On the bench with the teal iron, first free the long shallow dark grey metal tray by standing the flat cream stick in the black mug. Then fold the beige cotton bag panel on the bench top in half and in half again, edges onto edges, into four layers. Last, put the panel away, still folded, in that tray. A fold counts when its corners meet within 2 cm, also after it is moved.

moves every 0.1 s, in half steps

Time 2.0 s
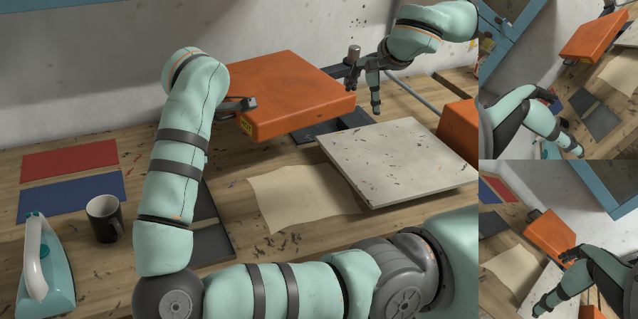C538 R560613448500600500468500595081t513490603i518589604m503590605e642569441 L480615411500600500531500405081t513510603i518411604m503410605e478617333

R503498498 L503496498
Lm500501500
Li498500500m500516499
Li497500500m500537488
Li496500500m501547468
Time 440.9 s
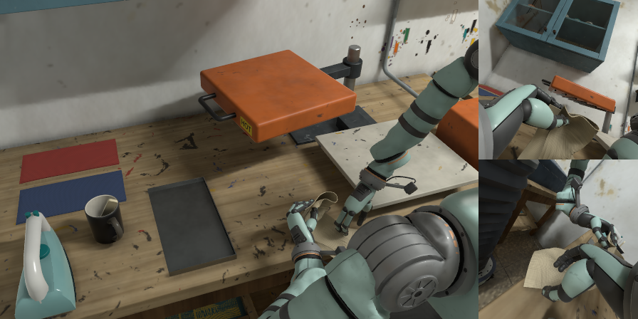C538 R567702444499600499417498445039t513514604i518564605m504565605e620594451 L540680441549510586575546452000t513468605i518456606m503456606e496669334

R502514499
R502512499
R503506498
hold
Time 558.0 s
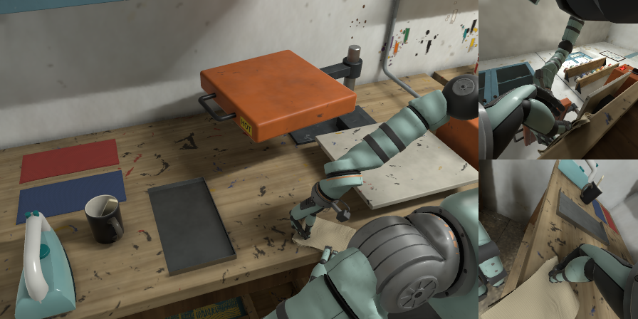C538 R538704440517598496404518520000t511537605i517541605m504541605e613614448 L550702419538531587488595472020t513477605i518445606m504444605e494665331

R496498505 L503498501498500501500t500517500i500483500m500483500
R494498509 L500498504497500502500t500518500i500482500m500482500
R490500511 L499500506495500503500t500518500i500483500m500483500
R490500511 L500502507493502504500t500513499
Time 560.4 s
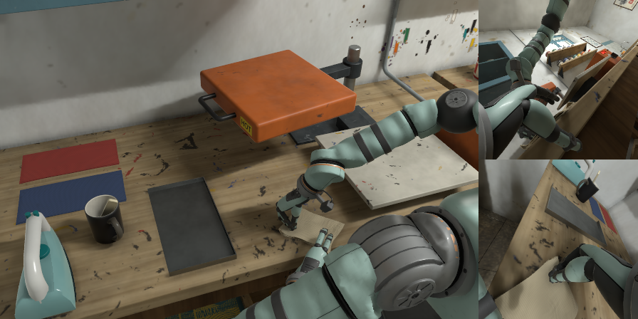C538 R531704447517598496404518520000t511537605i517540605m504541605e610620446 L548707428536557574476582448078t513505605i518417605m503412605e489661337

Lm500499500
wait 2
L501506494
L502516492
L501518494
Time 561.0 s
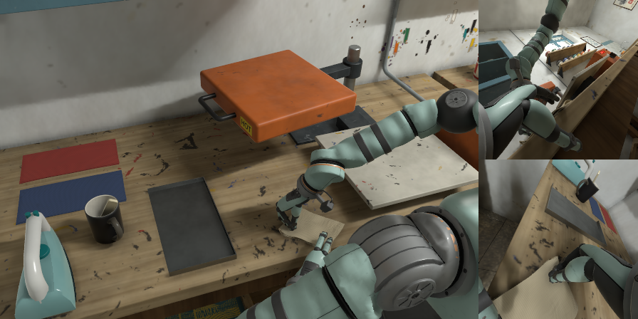C538 R531704447517598496404518520000t511537605i517540605m504541605e610620446 L547710428536557574476582448078t513505605i518417605m503411605e489662337

L502516499
L503514501
L502510499
L502506499
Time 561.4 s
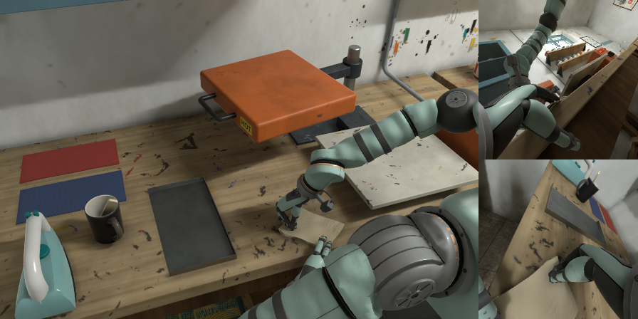C538 R531704447517598496404518520000t511537605i517540605m504541605e610620446 L547713428536557574476582448078t513505605i518417605m503411605e490663338

L502502499
L502500499
L502500499
hold
hold
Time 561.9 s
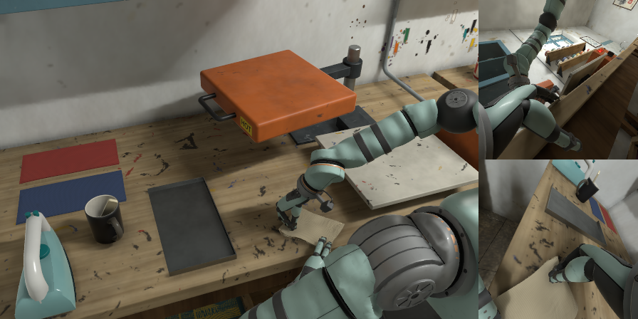C538 R531704447517598496404518520000t511537605i517540605m504541605e610620446 L547714428536557574476582448079t513505605i518415605m503410605e491664338

Lm500500501
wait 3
Lm500495499
hold
hold
Lm500498500
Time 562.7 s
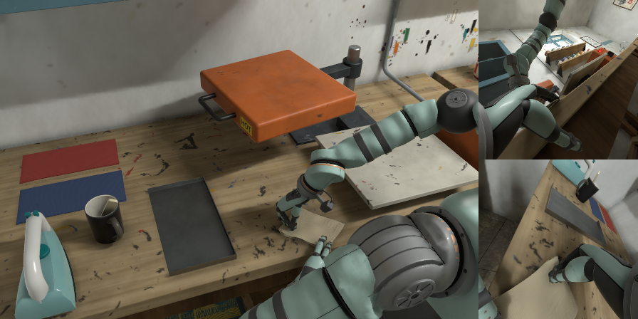C538 R531704447517598496404518520000t511537605i517540605m504541605e610620446 L547714428536557574476582448081t513504605i518415605m503405605e491664338

hold
Lm500499500
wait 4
L500498500
L497498502
L497498502
L498498504
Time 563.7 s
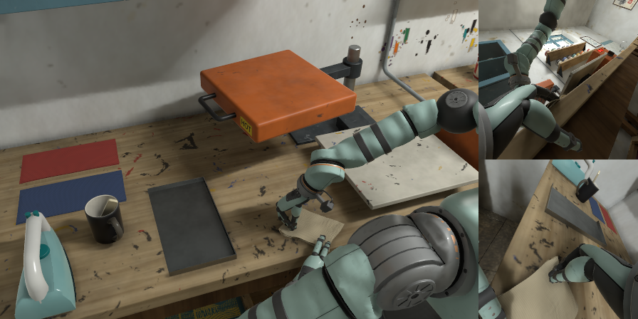C538 R531704447517598496404518520000t511537605i517540605m504541605e610620446 L547714428536557574476582448081t513504605i518415605m503405605e490663338

L496498505
L495496503
L495496503
L497498502
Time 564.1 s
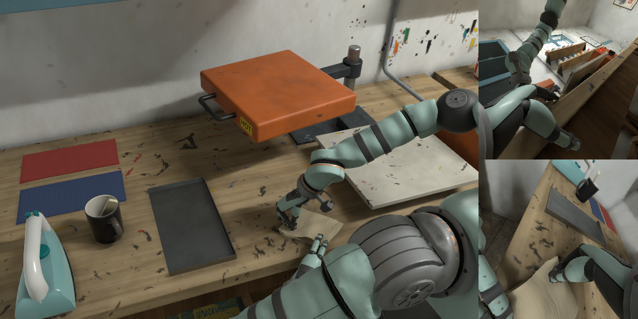C538 R531704447517598496404518520000t511537605i517540605m504541605e610620446 L545714429536557574476582448081t513504605i518415605m503405605e490663339

L498498501
hold
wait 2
Lm500505501
hold
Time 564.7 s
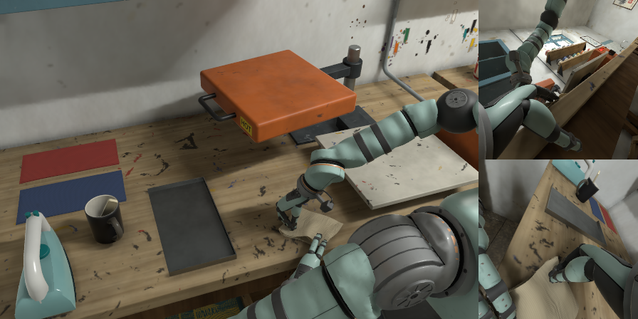C538 R531704447517598496404518520000t511537605i517540605m504541605e610620446 L545714429536557574476582448081t513504605i518415605m503405605e490663339

Lm500505501
Lm500503501
Lm500503500
Lm500502500
hold
Lm500502500
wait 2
Lm500502500
hold
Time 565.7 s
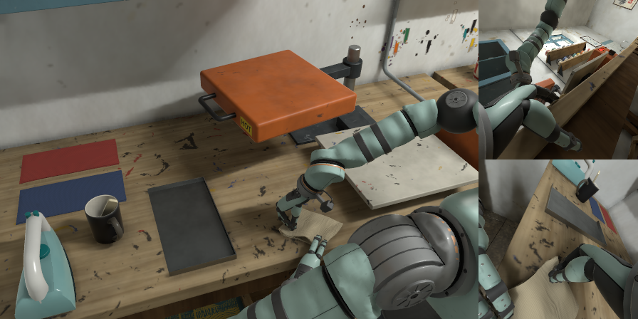C538 R531704447517598496404518520000t511537605i517540605m504541605e610620446 L545714429536557574476582448079t513504605i518415605m503411605e490663339

R503496498
R503488498 Lm500502500
R503480498
R506472499m500495497
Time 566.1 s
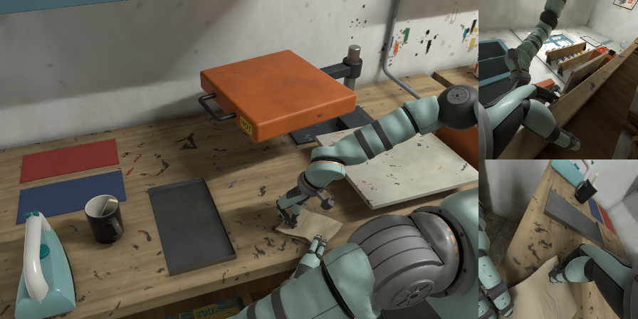C538 R531701447517598497404517520000t511537605i517540605m504541606e610618446 L545714429536557574476582448079t513504605i518415605m503412605e490663339

R516470492
R532474483
R544484476
R548492475t502500500i501501501m499500500
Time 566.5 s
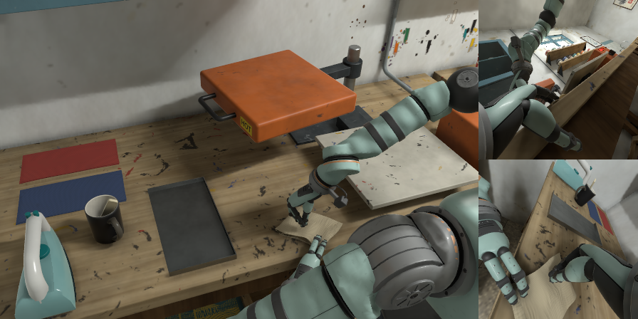C538 R537697444517599497403517520000t511537605i517540605m504541605e614610449 L545714429536557574476582448079t513504605i518415605m503412605e490663339

R540500478
R528508485t502500499
R515512491
R506516494t501503499i499498500
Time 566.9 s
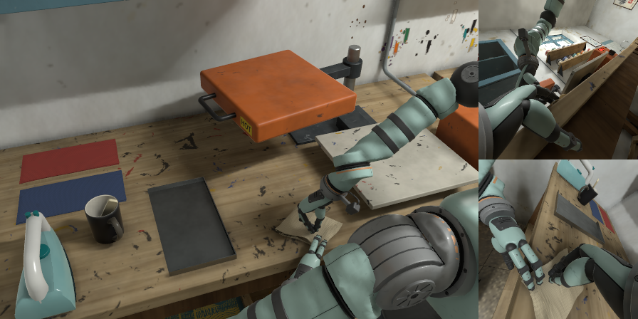C538 R543699440517598497404517520000t512536605i518542606m503542606e616608451 L545714429536557574476582448079t513504605i518415605m503412605e490663339

R500514500i499498499m500499499
R495512503t501504499
R489510505t502502499i500499500
R487508506t502511497i500494498m500497499
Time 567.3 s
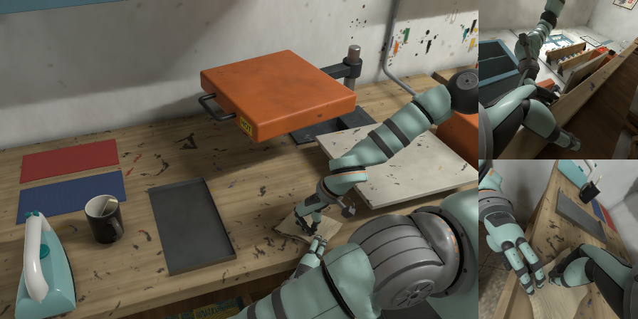C538 R541702441517598496404518520000t511535605i518541605m503542605e615611450 L545714429536557574476582448079t513504605i518415605m503412605e490663339

R485504507t503516495i499491496m501495498
R484500508t503519494i498490495m501495498
R482498509
R482498509
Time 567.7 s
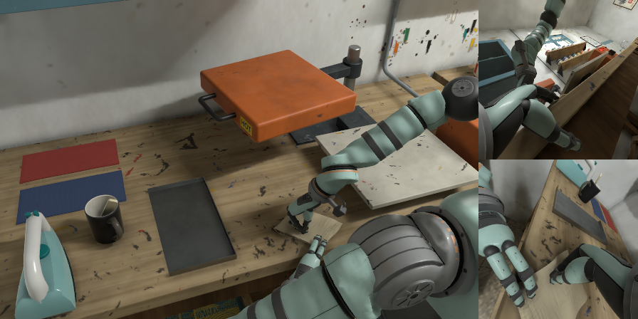C538 R537703443517598496404518520000t509536605i514540604m504542605e613614448 L545714429536557574476582448079t513504605i518415605m503412605e490663339

R481498511i502490496
R480498513
R481498511
R486498511
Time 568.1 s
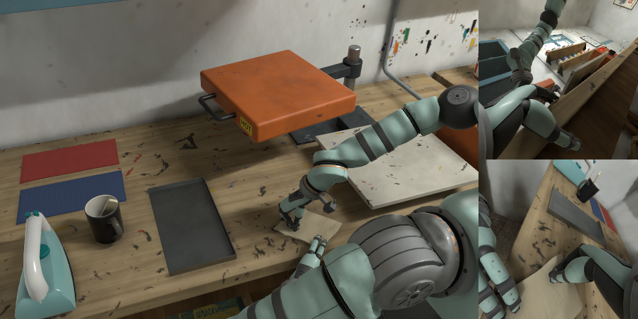C538 R532703446517598496404518520000t510538605i517540605m504542606e611618446 L545714429536557574476582448079t513504605i518415605m503412605e490663339

R488498507
R491498505
R497498502
R500498500
hold
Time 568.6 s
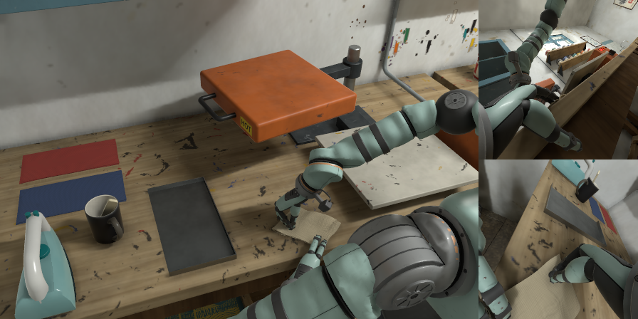C538 R530703447517598496404518520000t510538605i517540605m504541605e609620445 L545714429536557574476582448079t513504605i518415605m503412605e490663339

hold
L502484499t500495500i500508501m500506500
L500470496t500489500i500513501m500512500
L492460484504498500500t500489500i500512500m500512500
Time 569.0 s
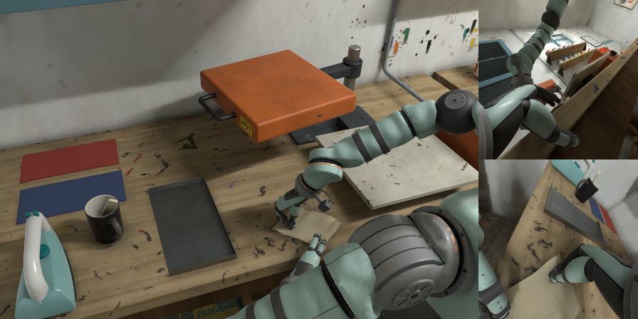C538 R530703447517598496404518520000t510538605i517540605m504541605e609620445 L544710428536557574476582448062t513497605i518425606m503420605e489661338

L487454471510496496500t500497500i500504500m500512500e485470476
L486458466511496495500t500496500i500503500m500505500
L487466471510496496500t500499500i500501500m500499500
L494480483t500494500i500504500m500499500
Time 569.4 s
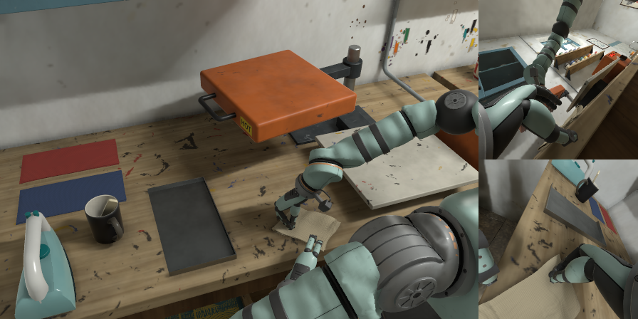C538 R530703447517598497404518520000t510538605i517540605m504541606e609620445 L540702422534551579479586453053t513493605i518429606m503426605e486655332

L500492496503500498500t499500500i500501500m500502500
Lt500499500i500501500m500502500
Lt500495500i500504500m500504500
Lt500501500i499500500m500501500
Lt500501500i500499500m500501500
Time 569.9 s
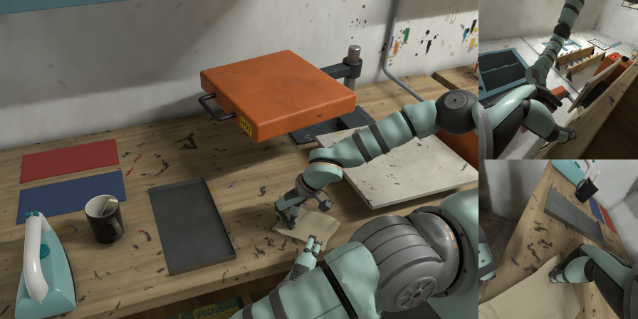C538 R530703447517598496404518520000t510538605i517540605m504541606e609620445 L540702422535550579480587454047t513490605i518432606m503429605e486655332

L503496498i500497500
Re504514502 L504498495
R503500498 L506500494503500501500
R505500497 L509500492506500499500
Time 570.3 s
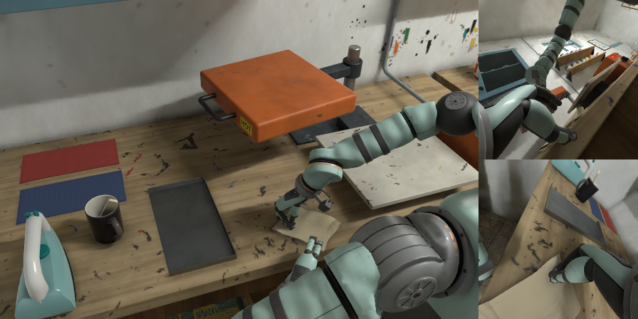C538 R530704447517598496404518520000t510538605i517540605m504541606e610621446 L541702421535549580480587455050t513492605i518429606m503429605e486655332

L512500488507500496500
R507500493 L514502484507500496500
R511500491 L516502483508500498500
R514498489 L516502483508500498500
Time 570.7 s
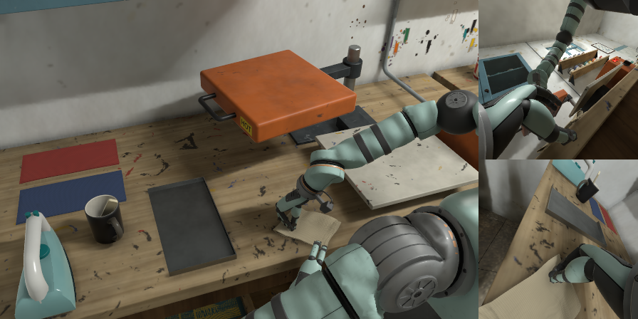C538 R531704446517598497404517520000t510538605i517540605m504542606e611620446 L543703418536544582483590460050t513492605i518429606m503429605e488658330

R516498488 L515502486508500498500
R517500485 L512502488508500498500
R517500485e510504508 L510502489505500497500
R515498486 L507500493
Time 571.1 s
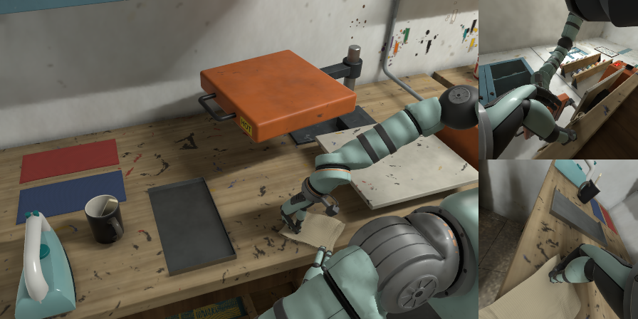C538 R533704444517598497404517520000t510538605i517540605m504542606e612619448 L545703416537539584484592464050t513492605i518429606m503429605e491661329

R514500489 L505498497503500501500
R513500490 L503498498
R511498491 L503498498500500500500
R507500493
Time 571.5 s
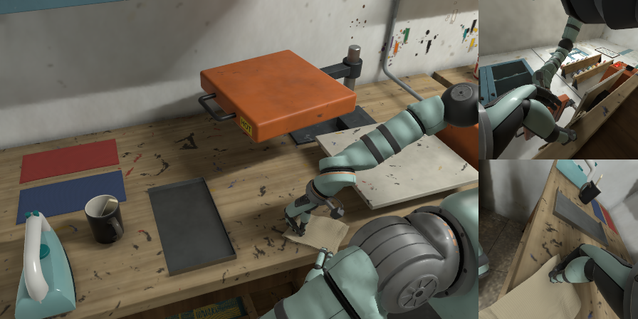C538 R535703442517598497403517520000t510538605i517540605m504542606e613618449 L546704415537538585485593466050t513492605i518429606m503429605e491661329

R505500497
hold
hold
R503492498 L509500506493502504500t500499500i500502500m500503500
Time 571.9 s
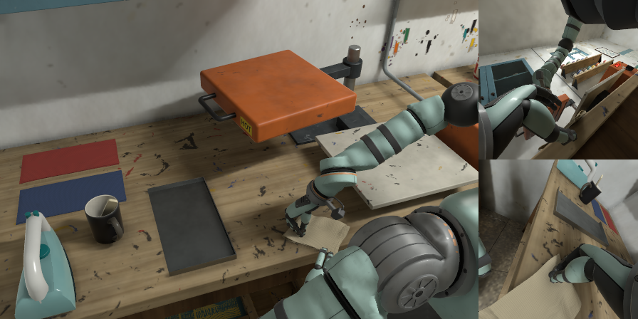C538 R536703441517598497404517520000t510538605i517540605m504542606e613618449 L546704416537539584484592465050t513492605i518429606m503429605e491661329

R503486498 L517504513485504507500t500493500i500508500m500508500
R500486500m500494497 L518506515484504508500t500490500i500511500m500512500
R492486502 L517504513485504507500t500489500i500512500m500512500
R486490504 L511502507490504504500t500490500i500506500m500505500
